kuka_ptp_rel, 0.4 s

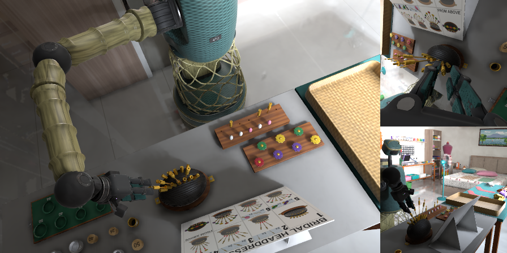R joints 133 54 47 70 -38 -89 8, 807 -494 238, 1 47 -88, 0 -88 -47, 26. Torso joints 430. Base. Camera 1040 -317 1001, -44 4 -90, 35 93 -13

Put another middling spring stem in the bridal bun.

PTP_REL {A1 8.33, A2 3.87, A3 -1.25, A4 12.54, A5 -4.27, A6 0.22, A7 8.92}
GRIP(27.9)
